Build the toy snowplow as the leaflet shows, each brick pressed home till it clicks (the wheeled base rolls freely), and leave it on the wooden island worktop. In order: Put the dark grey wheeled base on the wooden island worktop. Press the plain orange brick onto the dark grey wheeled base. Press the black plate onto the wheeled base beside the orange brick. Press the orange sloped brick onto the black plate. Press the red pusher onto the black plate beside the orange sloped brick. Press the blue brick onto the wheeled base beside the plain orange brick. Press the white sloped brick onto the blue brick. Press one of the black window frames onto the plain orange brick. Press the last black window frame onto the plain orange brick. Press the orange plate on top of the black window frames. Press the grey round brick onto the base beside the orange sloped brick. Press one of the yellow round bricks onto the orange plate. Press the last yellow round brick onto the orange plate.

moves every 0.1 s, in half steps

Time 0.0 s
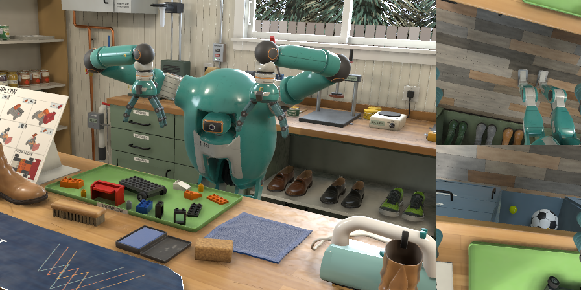C516 R438597673500600500594500466126t500425646i512574647m488574647e385551724 L537589613500600500406500533126t500575645i512426647m488426647e600543653

hold
R501490502e499506496 L501490502e501506496
R501470502498500501500e499510492 L501468504498500501500e502508493
R501452502496500501500e504504492 L503448503496500501500e500502494
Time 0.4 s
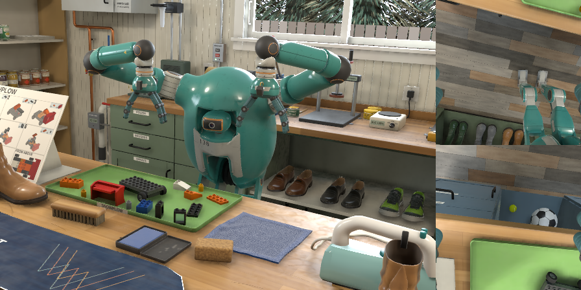C516 R438592673500600499594500466126t500425646i512574647m488574647e384552723 L537583614500600499406500533126t500575645i512426647m488426647e600544652

R501446502496500501500e509494497 L503442503496500501500e495490498
R501450502e513486502 L501448502e489480504
R500466500e515492501 L499466498e482486504
R499486496504500499500e518504502 L498490494503500497500e481496505
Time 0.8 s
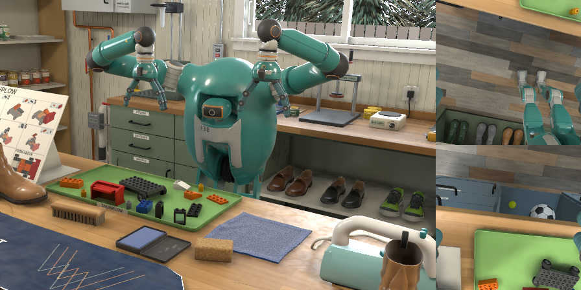C516 R438582673499600498594500466126t500425646i512574647m488574647e387550723 L537573614499600498406500533126t500575645i512426647m488426647e598541652

R497506492506500498500e511520496 L497512492505500496500e482512498
R498512494e504520492 L498516494e492516495
hold
hold
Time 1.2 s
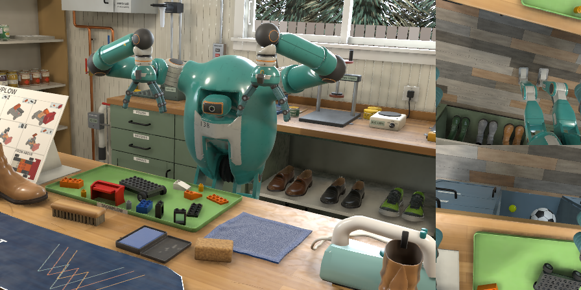C516 R438584672500600500594500466126t500425646i512574647m488574647e389554722 L537576613501600500406501533126t500575645i512426647m488426647e596543652

hold
B501500501
B509501505
B523502513
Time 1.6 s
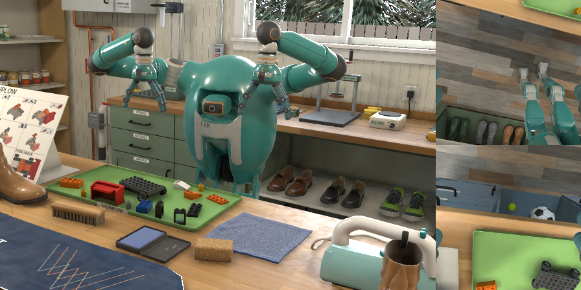C516 R439583670500600499595500467126t500425646i512574647m488574647e388553720 L538575612501600499405501532126t500575645i512426647m488426647e596543651

B538503521
B549504527
B555504531
B556505532
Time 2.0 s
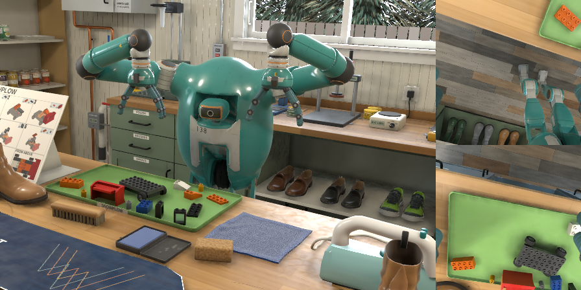C516 R440584641500600500597500476126t500425646i512574647m488574647e386553690 L544576592501600500403501524126t500575645i512426647m488426647e599543638

B553505530
B546504526
B534503520
B519501511
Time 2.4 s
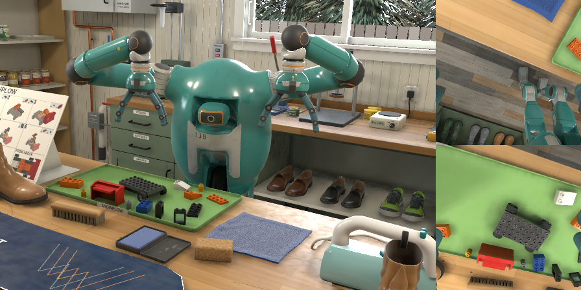C516 R444584617500600501598500483126t500425646i512574647m488574647e387553660 L551576575501600500401501517126t500575645i512426647m488426647e603542625

L500494510
hold
hold
hold
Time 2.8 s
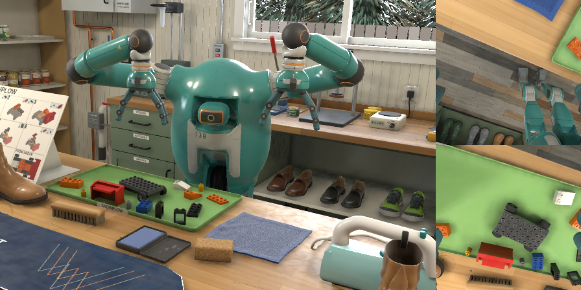C516 R444583619500600500599500483126t500425646i512574647m488574647e387553658 L551575577501600500401501517126t500575645i512426647m488426647e603542625

hold
hold
hold
hold
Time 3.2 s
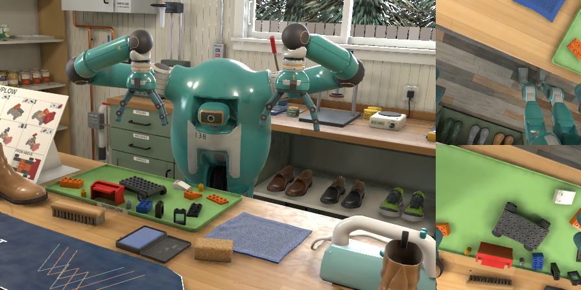C516 R444583618500600500599500483126t500425646i512574647m488574647e387553658 L551575577501600500401501517126t500575645i512426647m488426647e603542625

hold
hold
R494496499500506498500
R486488501502516498500e491482516
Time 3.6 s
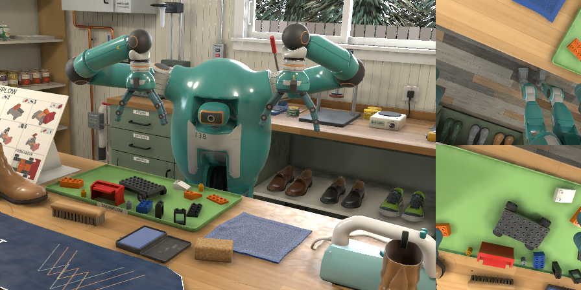C516 R443583618501600500598499479126t500425646i512574647m488574647e387553659 L551575576501600500401501517126t500575645i512426647m488426647e603542625

R474480501501530496500e481462532
R463472498501542492500e476450547
R451466499500554490500e474450558
R445456500498562488500e474458560
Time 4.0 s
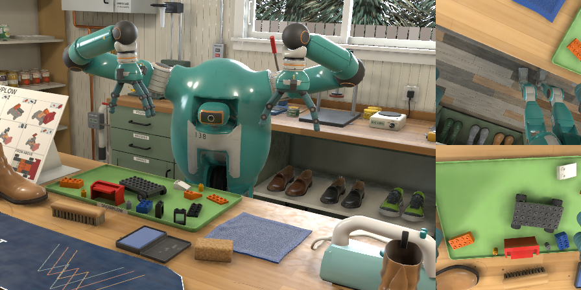C516 R434576618507600498584493447126t500425646i512574647m488574647e382543668 L551575576501600500401501517126t500575645i512426647m488426647e603542625

R443458500498566488500e475476555
R441460498498566488500
R441456498494566489500
R439460501494566491500
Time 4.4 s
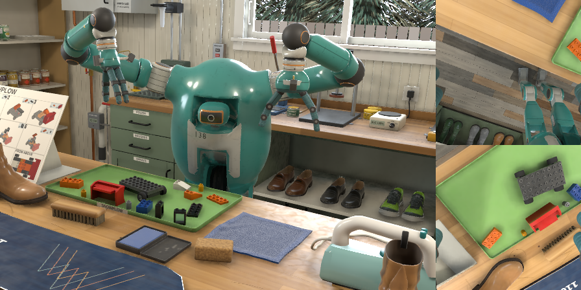C516 R421567617514599490546485413126t500425646i512574647m488574647e377539680 L551575576501600500401501517126t500575645i512426647m488426647e603542625

R437460501493566493500
R435462499491566494500
R435468499489566494500
R431470500489566496500
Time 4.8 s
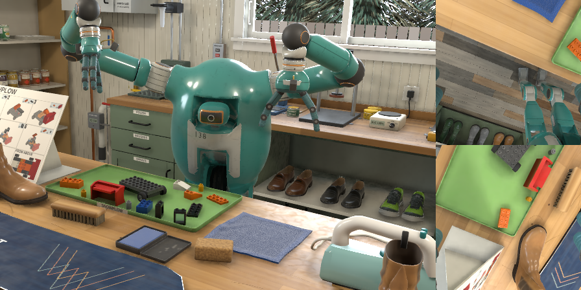C516 R407559617510597477497477403126t500425646i512574647m488574647e374537690 L551575576501600500401501517126t500575645i512426647m488426647e603542625

R433474502489566498500
R437478501492566499500
R441484500492566499500
R441486498492568501500
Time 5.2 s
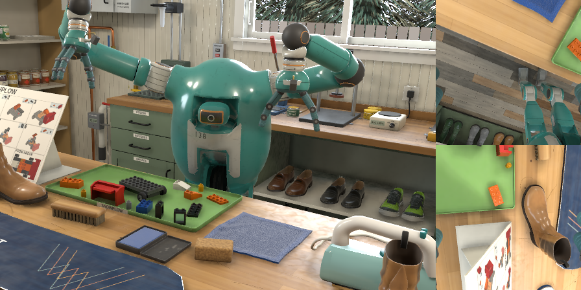C516 R392554617497595468450471418126t500425646i512574647m488574647e372536697 L551575576501600500401501517126t500575645i512426647m488426647e603542625

R441488498494566503500
R437490499494566503500e500492502
R435494499494568503500e502494498
R431494500494568503500e501494492
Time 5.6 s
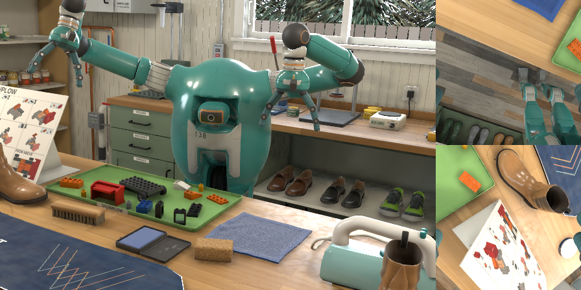C516 R378552617479593471417467455126t500425646i512574647m488574647e373535697 L551575576501600500401501517126t500575645i512426647m488426647e603542625

R431500498497566505500e503498485
R431496498495566505500
R430496496495566507500
R430498496497568507500
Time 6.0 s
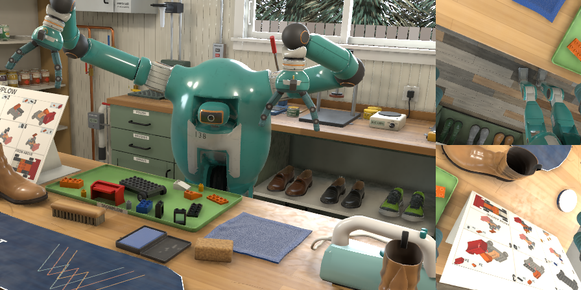C516 R361552617464592483407464502126t500425646i512574647m488574647e374535693 L551575576501600500401501517126t500575645i512426647m488426647e603542625

R430498496499568506500
R428498497499566506500
R428500497499566506500e523484449
R428498497501566506500e533480445
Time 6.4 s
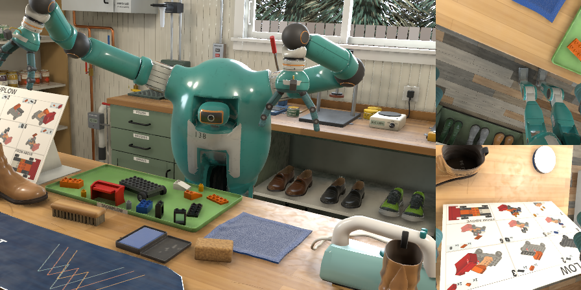C516 R345551617457590504421461548126t500425646i512574647m488574647e378534683 L551575576501600500401501517126t500575645i512426647m488426647e603542625

R436496495501558508500e538482438
R446500493501548506500
R461496497499534504500
R478500500501520504500
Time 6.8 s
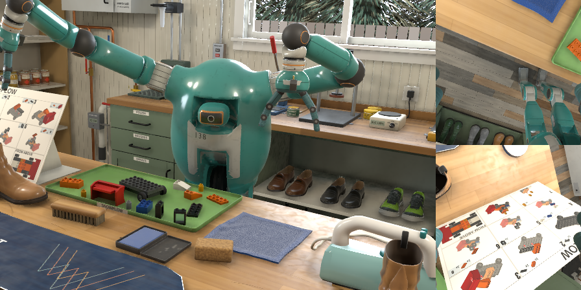C516 R335551617458589519443458570126t500425646i512574647m488574647e386531669 L551575576501600500401501517126t500575645i512426647m488426647e603542625

R490500500
hold
R500500498500500500500
hold
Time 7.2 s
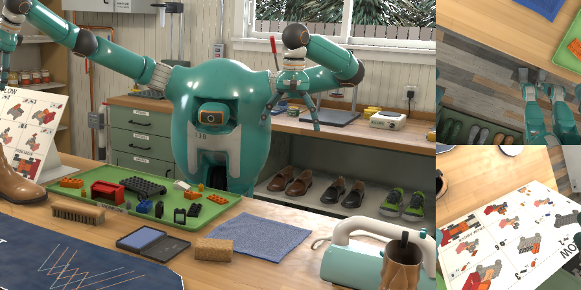C516 R334551617458588520444457571126t500425646i512574647m488574647e388531667 L551575576501600500401501517126t500575645i512426647m488426647e603542625

hold
hold
B501503500
B503508500
B505513500
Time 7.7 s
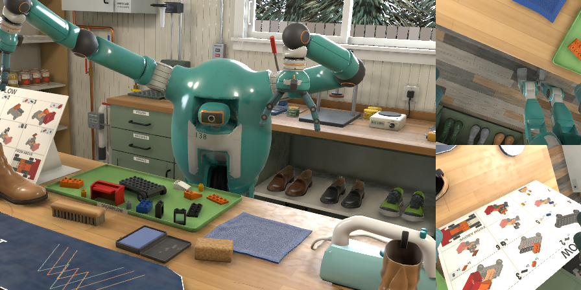C516 R335551617458588520444457571126t500425646i512574647m488574647e389531666 L552575576501600500401501517126t500575645i512426647m488426647e604542624

B507518500
B509522500
B511526500
B512530501
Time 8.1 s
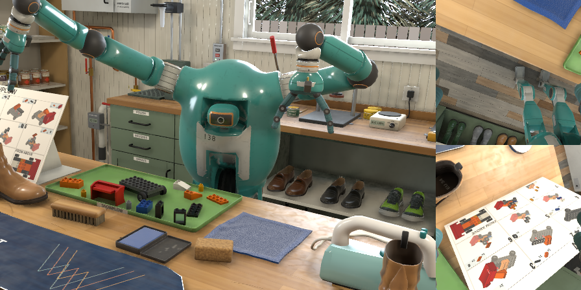C516 R344551611458588520444457571126t500425646i512574647m488574647e398531661 L561575570501600500401501517126t500575645i512426647m488426647e613542618

B513533501
B514535500
B514536500
B514535500
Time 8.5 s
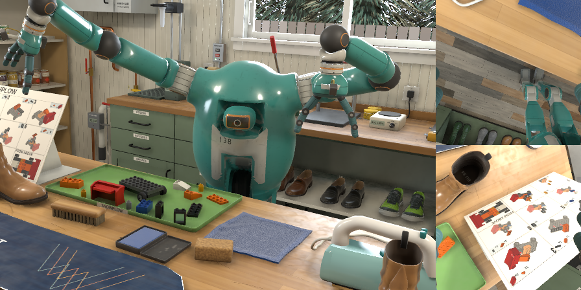C516 R359551602458588520444457571126t500425646i512574647m488574647e412531652 L576575562501600500401501517126t500575645i512426647m488426647e627542610

B514535500
B514534500
B513531501
B511529501
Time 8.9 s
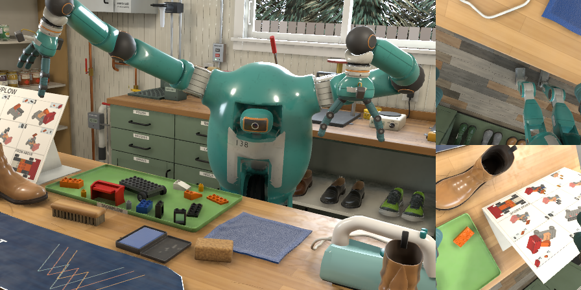C516 R373551593457588520444457571126t500425646i512574647m488574647e426531643 L590575553501600500401501517126t500575645i512426647m488426647e641542602

B510525500
B508521500
B507517500
B505512500
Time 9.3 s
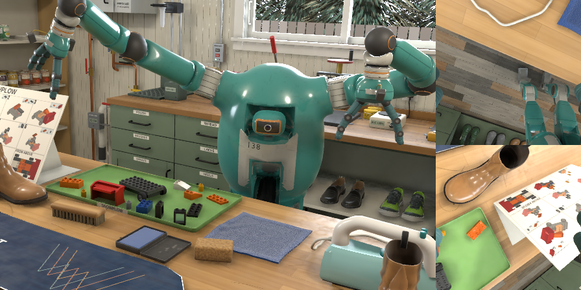C516 R382551588457588520444457571126t500425646i512574647m488574647e435531638 L599575548501600500401501516126t500575645i512426647m488426647e650542596

B502506500
hold
hold
hold
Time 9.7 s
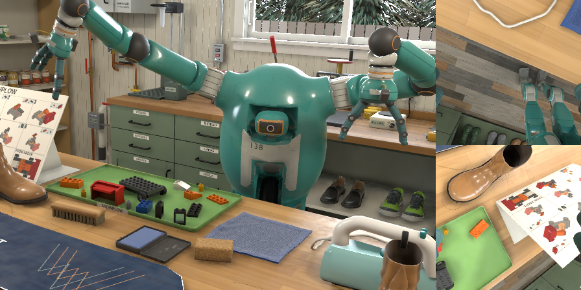C516 R383551588458588520444457571126t500425646i512574647m488574647e436531637 L600575547501600500401501516126t500575645i512426647m488426647e652542596

hold
hold
hold
hold
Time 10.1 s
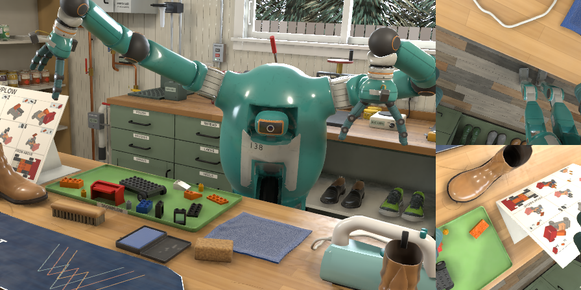C516 R383551587458588520444457571126t500425646i512574647m488574647e436531637 L600575547501600500401501516126t500575645i512426647m488426647e652542596

E499500
E484505
E457513
E430521
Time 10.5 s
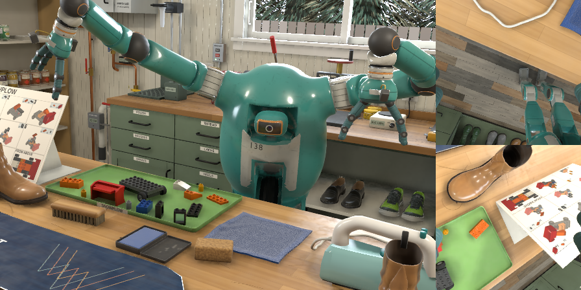C516 R383551587458588520444457571126t500425646i512574647m488574647e436531637 L600575547501600500401501516126t500575645i512426647m488426647e652542596

E419524
E431520
hold
hold
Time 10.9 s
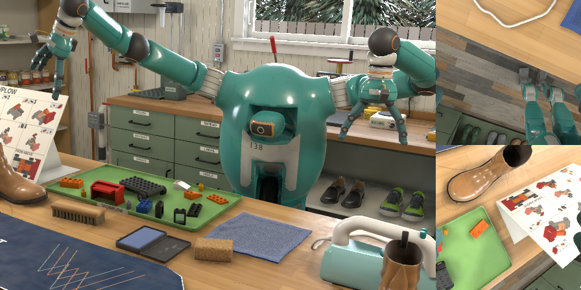C516 R383551587458588520444457571126t500425646i512574647m488574647e436531637 L600575547501600500401501516126t500575645i512426647m488426647e652542596

hold
hold
hold
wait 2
R510500501t500507500i500494500m500494500
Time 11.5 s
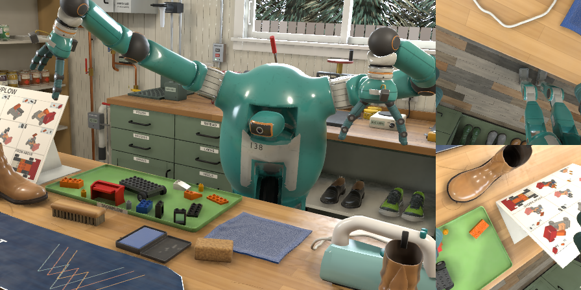C516 R383551587458588520444457571126t500425646i512574647m488574647e436531637 L600575547501600500401501516126t500575645i512426647m488426647e652542596

R522504501t500512500i500488500m500488500e488496519
R534518502499494498500t500511500e475498539
R545532505500484496500t500509499i500489499m500490499e465506553
R546536509496466490500t500507500i500489500m500489500e457510567
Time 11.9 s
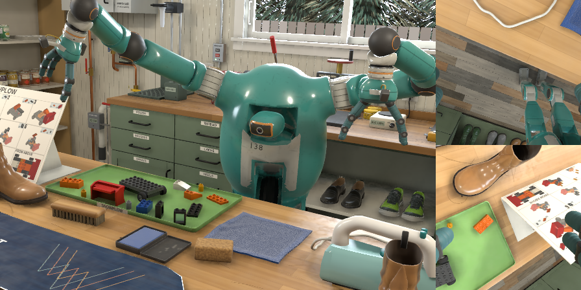C516 R390554588457589517440458568107t500437646i512561647m488561647e431531645 L600575547501600500401501516126t500575645i512426647m488426647e652542596

R543542508495448484500t500506500i500489500m500489500
R552552507497440481500t500506500i500488500m500488500
R567562505500438481500t500506500i500496500m500496500
R577574506502436480500t500507500i500495500m500495500
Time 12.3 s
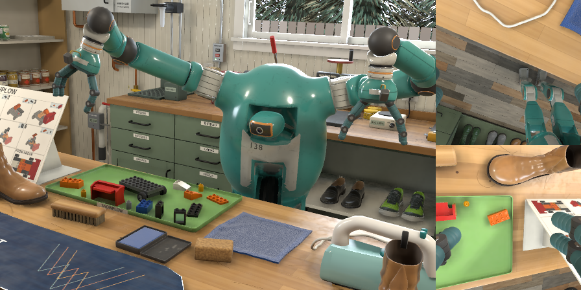C516 R402566588465594499413468536087t500445646i512549647m488549647e423535660 L600575547501600500401501516126t500575645i512426647m488426647e652543596

R582578507503438482500t500508500
R582580507504438481500t500503500i500493500m500494500
R584582506507438481500t500499500i500499500m500498500
R581580505510438482500t500502500
